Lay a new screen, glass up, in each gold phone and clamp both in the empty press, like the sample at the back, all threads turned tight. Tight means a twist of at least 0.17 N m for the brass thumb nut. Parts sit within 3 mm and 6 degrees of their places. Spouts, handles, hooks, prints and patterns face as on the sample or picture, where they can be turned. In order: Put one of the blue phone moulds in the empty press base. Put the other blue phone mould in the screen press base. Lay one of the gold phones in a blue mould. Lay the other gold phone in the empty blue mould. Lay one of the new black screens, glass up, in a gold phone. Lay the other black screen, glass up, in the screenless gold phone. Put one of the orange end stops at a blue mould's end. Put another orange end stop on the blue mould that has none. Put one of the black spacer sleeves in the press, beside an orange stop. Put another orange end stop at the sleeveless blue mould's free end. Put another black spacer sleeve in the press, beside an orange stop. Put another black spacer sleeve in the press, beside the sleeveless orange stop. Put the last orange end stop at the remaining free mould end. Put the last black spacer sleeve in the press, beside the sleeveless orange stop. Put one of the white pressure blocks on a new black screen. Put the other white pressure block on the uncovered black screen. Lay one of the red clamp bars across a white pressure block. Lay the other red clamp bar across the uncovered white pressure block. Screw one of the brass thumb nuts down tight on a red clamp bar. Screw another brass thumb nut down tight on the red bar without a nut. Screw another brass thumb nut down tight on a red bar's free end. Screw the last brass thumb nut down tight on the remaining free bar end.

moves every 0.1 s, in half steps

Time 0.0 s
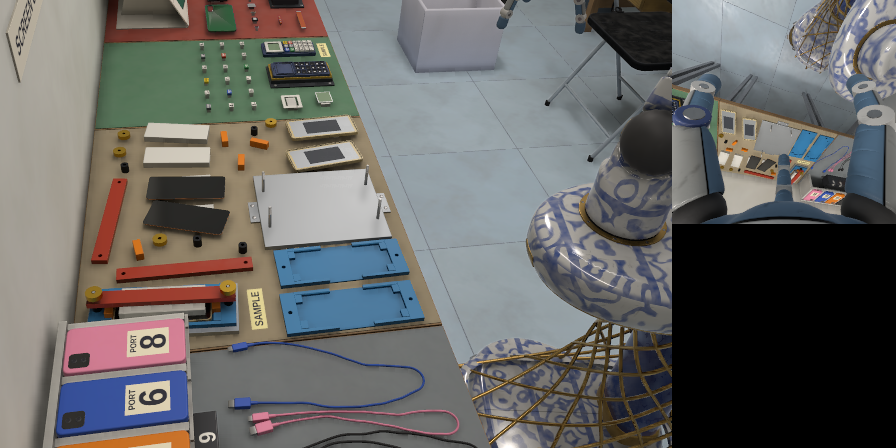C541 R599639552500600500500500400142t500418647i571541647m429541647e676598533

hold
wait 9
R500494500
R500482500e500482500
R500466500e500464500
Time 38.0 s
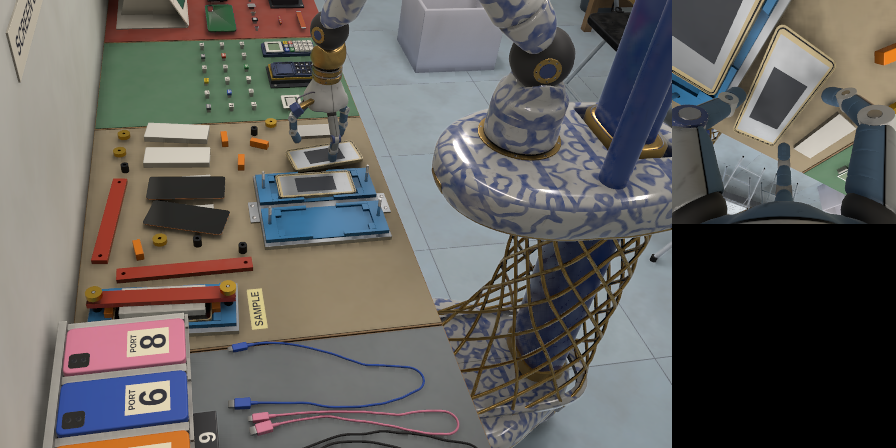C541 R506718554501600498465502594094t500445647i548527646m453527646e542586533

hold
hold
hold
R500502498
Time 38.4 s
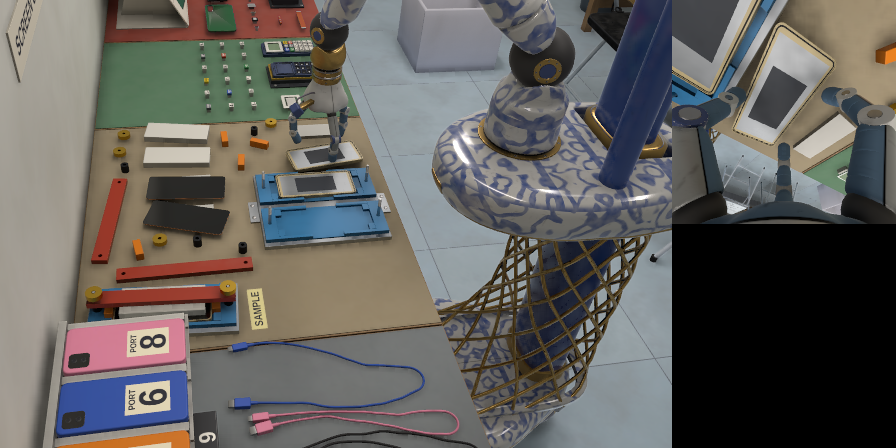C541 R506718555501600498465502594094t500445647i548527646m453527646e542586533

R500506498
R500514500
R500520500500500502500
R500514500
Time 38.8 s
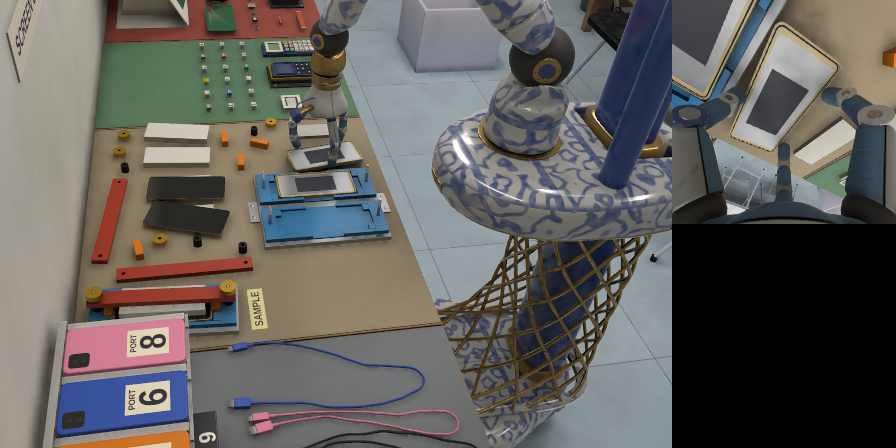C541 R506722554501600498465502594094t500445647i548527646m452527646e540588534

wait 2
Ri497498500m503498500
Ri492496500m507496500
Ri489494500m511494500
Ri489494500m511494500
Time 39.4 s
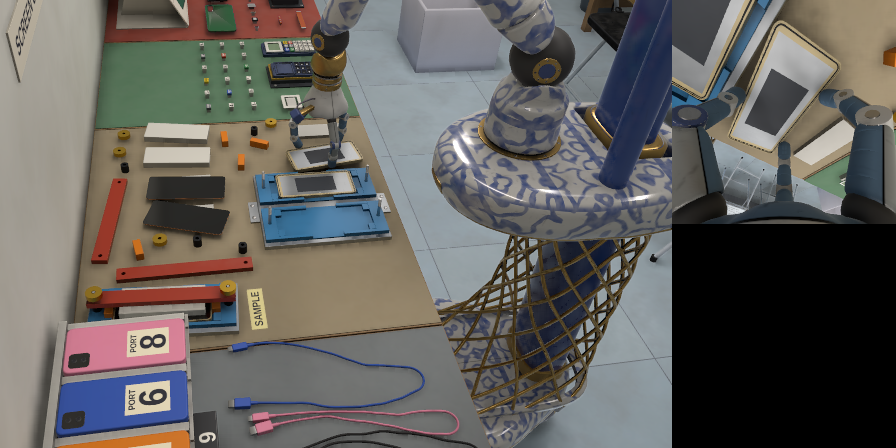C541 R506722555500600498466502594088t500444647i543526646m456526646e540588535

R500502498i490493500m510493500
Rt500503500i498498500m501498500
Rt500508500i495495499m505495499
Rt500509500i494495499m506495499
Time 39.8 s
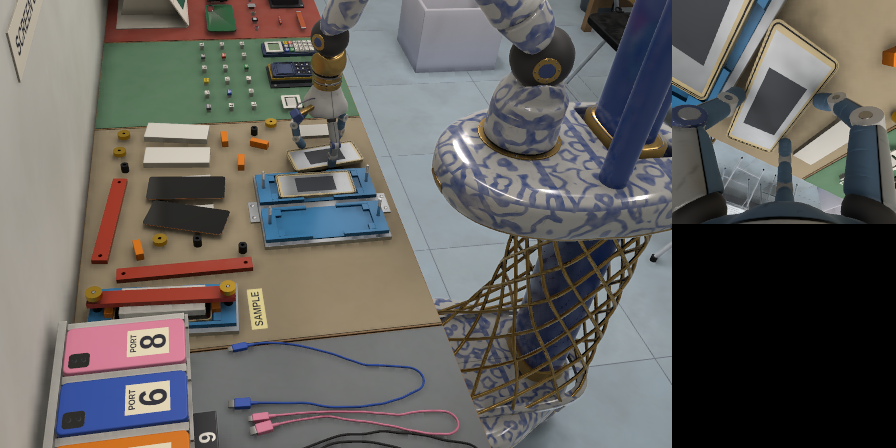C541 R506721555500600499466502594080t500445647i538523646m462524646e540588534

Rt500509500i492494499m507494499
R500502498t500506500i492494499m507494499
Rt500512498i488491497m512491497
Ri488490497m512491497
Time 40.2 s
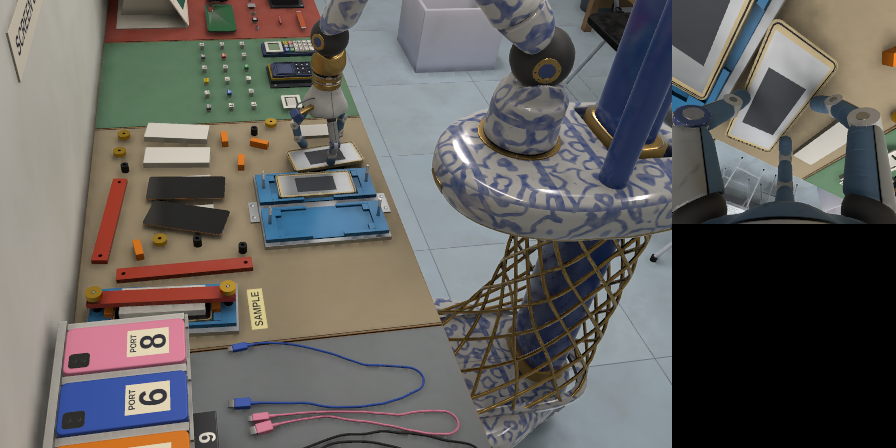C541 R506721555500600498466502594071t500450647i533523646m467522646e540588534

Rt500513498
hold
hold
R500488498
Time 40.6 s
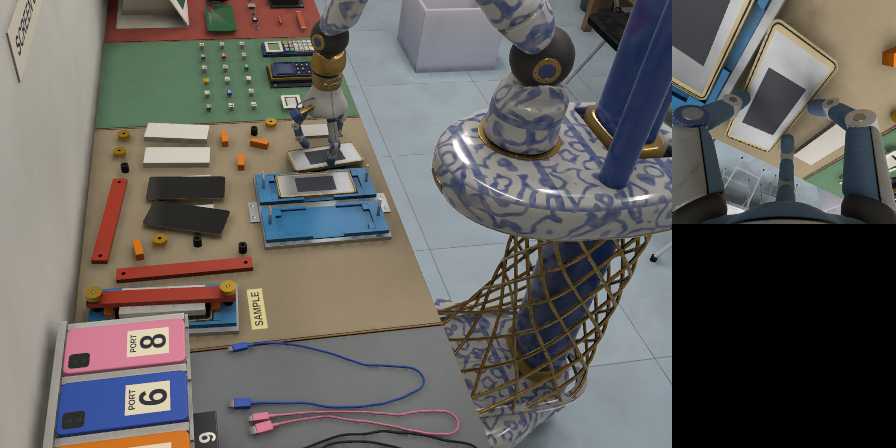C541 R506721554501600498466502594066t500450646i528523646m471522645e540588534

R502474498
R502458498
R500446496
R501434474500502500500
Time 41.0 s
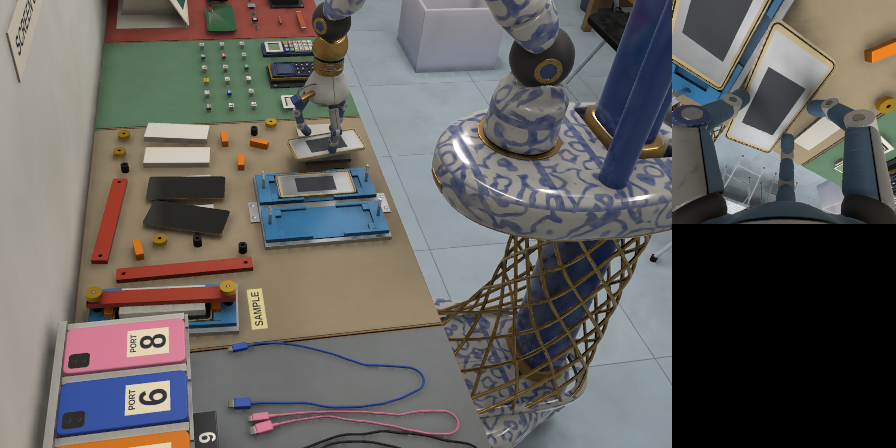C541 R506711553500600498466502594065t500449646i528522646m472522645e545583532

R501436446
R500462420500506498500
R500494405500508498500
R500512398500508500500
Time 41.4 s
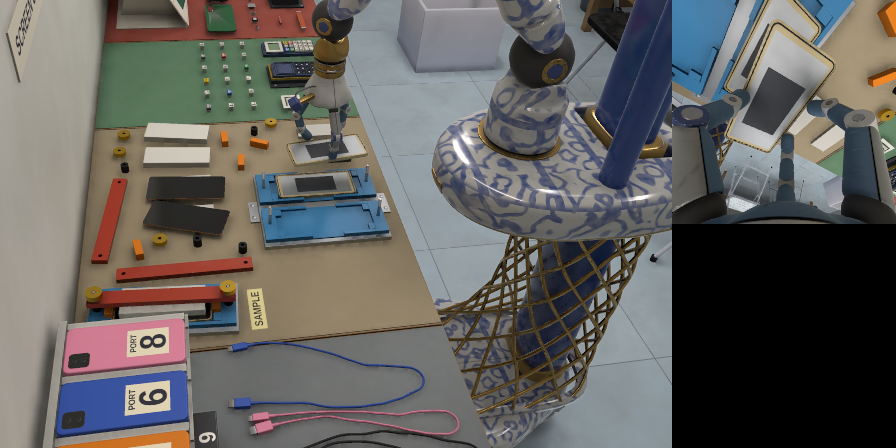C541 R507705535500600499470501595065t500449646i528522646m472522645e553578522

R502520400500510500500
R502524398500510500500
R500526400500508500500
R501526406500508500500
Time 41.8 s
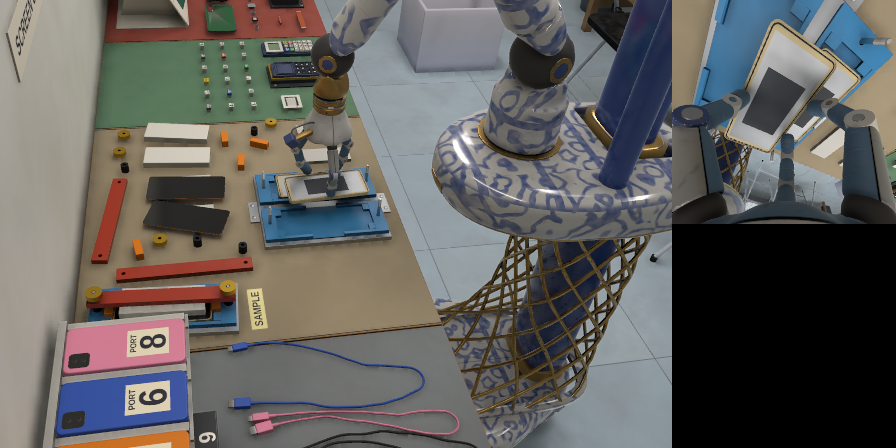C541 R507710516501600500476500597065t500449646i528522646m472522645e553580509

R500526416500508502500
R500526444
R501524472498502500500
R501514490
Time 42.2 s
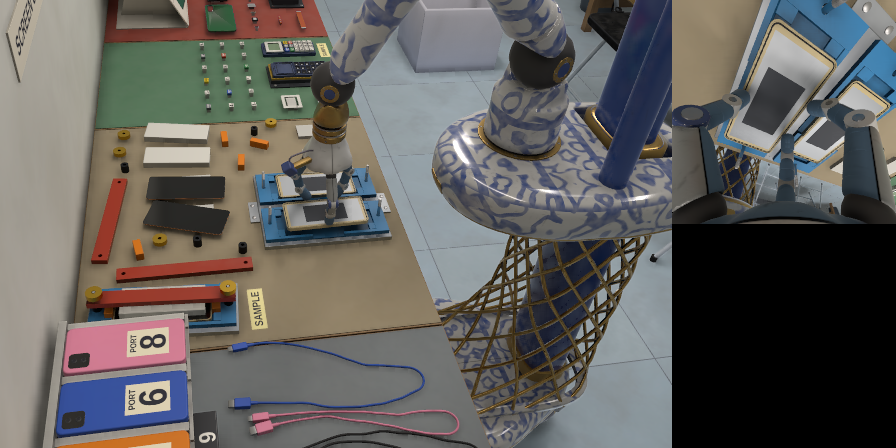C541 R508717502500600500480500598065t500449646i528522646m472522645e551584501

hold
hold
hold
hold
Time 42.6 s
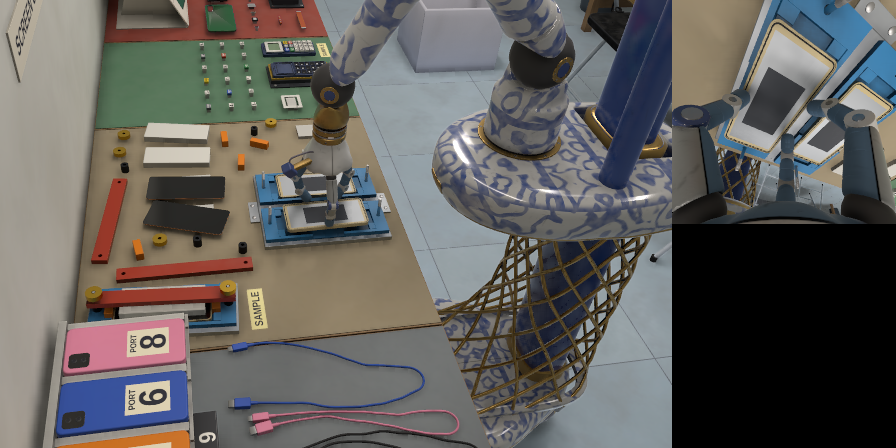C541 R508717502500600500480500598065t500449646i528522646m472522645e550585501

R500502500500500502500
R500504502
R500506502498500504500
R500506500
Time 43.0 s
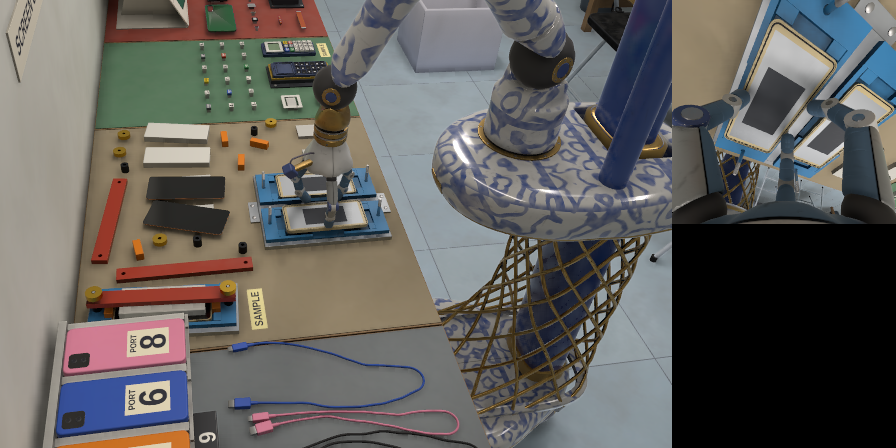C541 R508718502498600499480501598065t500449646i528522646m472522645e550585502

R502504500500502502500
R500504500
R500504500500500500500
R500504502
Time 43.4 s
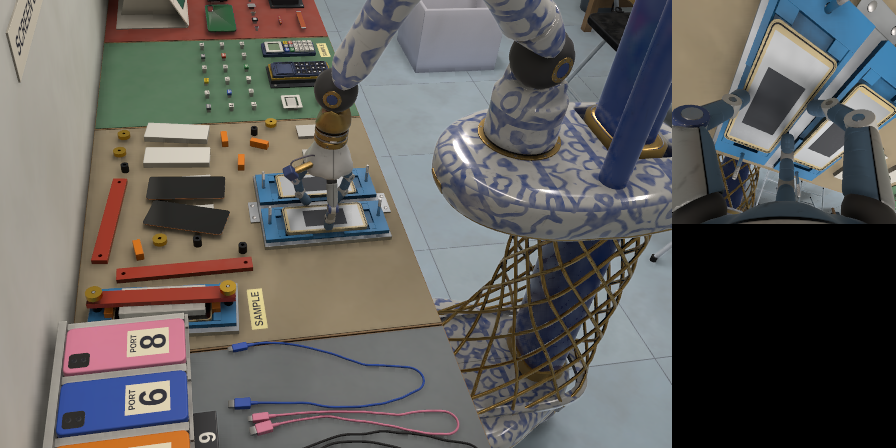C541 R508719502498600499481501598065t500449646i528522646m472522645e549585502

R500504502
R500504500t500513499i494492498m506493498
R500502500t500509499i499496499m501496499
R500498502t500502500i510502501m490502501
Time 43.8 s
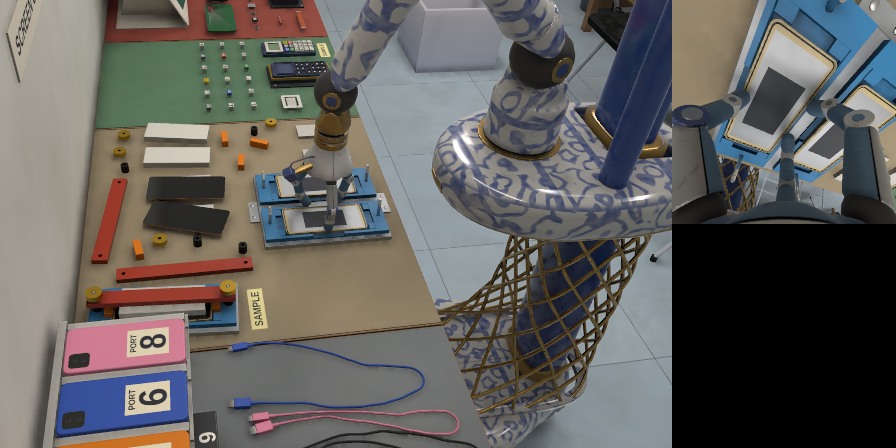C541 R508720503498600499481501598065t500449646i527522645m473522645e548586502

Rt500497500i517506501m482506501
Rt500496500i519507501m481507501
Ri513504500m483506500
Rm487503500
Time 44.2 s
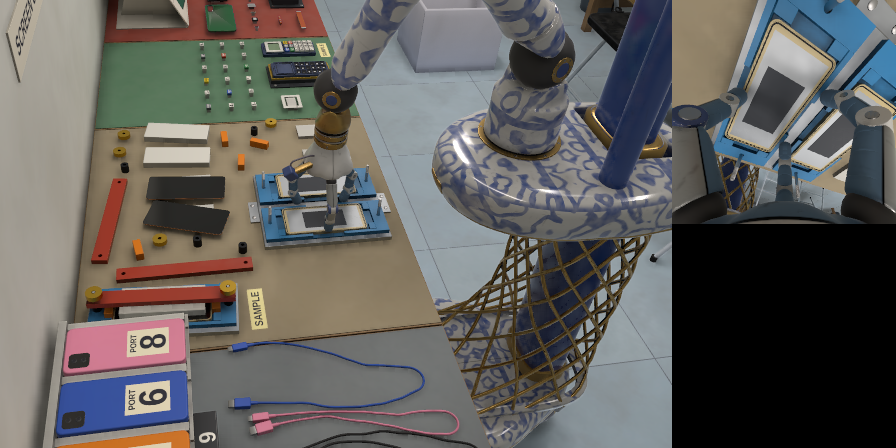C541 R508720503498600499481501598092t500446646i546528647m453528646e549586502

Ri502499500m490502500
R500488500m494501500
R498476502t500501500i499499500m501499500
R485464507m505499500
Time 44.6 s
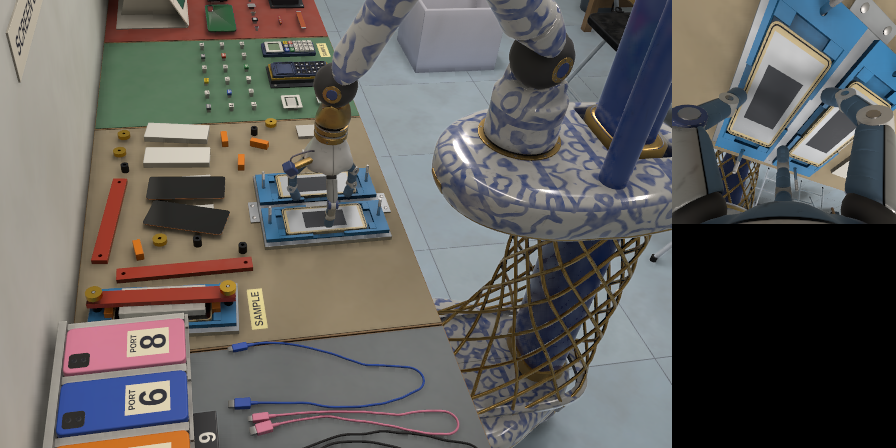C541 R507716503498600499481501598096t500446646i547527647m447529646e550584502

R467460511
R438468518500502500500t500499500m502500500
R411476525500504498500t500505501i493496500m507496501
R398486532500506498500t500501500i500499500m503499500
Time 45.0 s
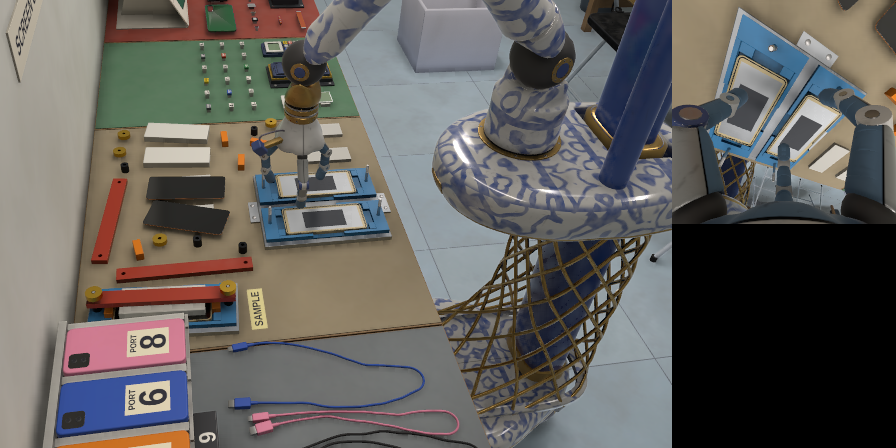C541 R494710506498600499482501598092t500447646i545526647m451528646e548586504

R398492532500506500500t500505500i494496500m508496500
R398494532500504500500t500498500i503502500m500501500
R396496532500504500500m499500500
R396496532500506500500
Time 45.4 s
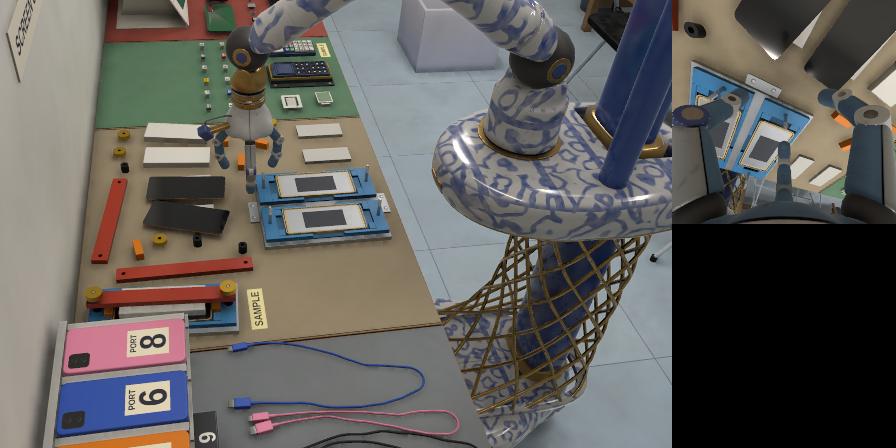C541 R469708514500600499487501599088t500448647i545526647m455526647e536597506

R398496530
R396498530502504502500
R398506530502506502500
R411524525500504502500
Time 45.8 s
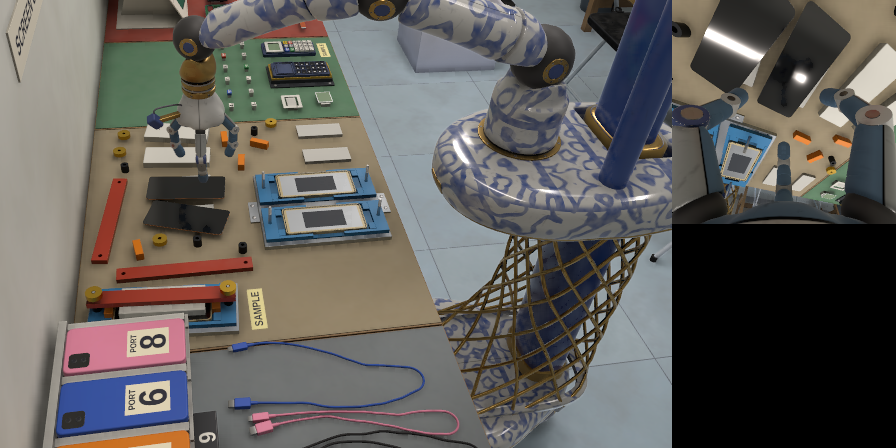C541 R447709520501600500490500600089t500447647i546527647m454526647e523615512

R430542521500504502500
R461546512
R486540503
R498522498
